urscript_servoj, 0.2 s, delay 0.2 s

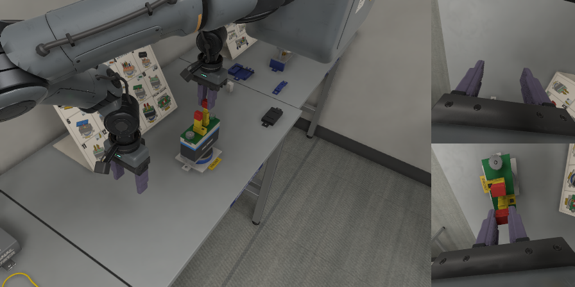R joints 78 6 -118 116 -68 -24 -71, 243 -22 213, 0 0 -100, 100 0 0, 21. L joints 71 67 -123 124 -49 -32 48, 243 312 173, 0 0 -100, 100 0 0, 65. Torso joints 647. Base. Camera -190 706 858, 34 -64 -69, -84 -54 8
servoj([1.3553, 0.1121, -2.0664, 2.0303, -1.1892, -0.4186, -1.2462]) # right
rq_move(197) # right
servoj([1.2379, 1.1623, -2.1397, 2.1688, -0.8513, -0.5665, 0.8319]) # left
rq_move(79) # left
set_torso([0.647])
set_base([0.000, 0.000, 0.0000])

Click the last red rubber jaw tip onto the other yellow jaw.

servoj([1.3391, 0.1145, -2.0745, 2.0106, -1.1752, -0.4276, -1.2508]) # right
rq_move(221) # right
